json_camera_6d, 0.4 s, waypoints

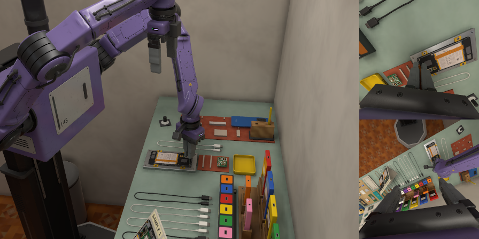R -43 -164 1064, 0 83 56, 39 -52 76, 94. L 36 122 1385, 0 83 56, -74 -38 55, 7. Base. Camera 955, 0 -83 -56
{"right": {"position": [-0.043, -0.164, 1.064], "rotation": [-0.921, -0.218, 0.321, 0.389, -0.518, 0.762], "gripper": 0.094}, "left": {"position": [0.036, 0.122, 1.385], "rotation": [-0.670, 0.418, -0.613, -0.742, -0.377, 0.555], "gripper": 0.007}, "base": [0.000, 0.000, 0.000]}

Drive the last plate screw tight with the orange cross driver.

{"right": {"position": [-0.043, -0.163, 1.063], "rotation": [-0.921, -0.218, 0.322, 0.389, -0.518, 0.762], "gripper": 0.094}, "left": {"position": [0.036, 0.127, 1.388], "rotation": [-0.874, 0.275, -0.400, -0.485, -0.491, 0.723], "gripper": 0.000}, "base": [0.000, 0.000, 0.001]}
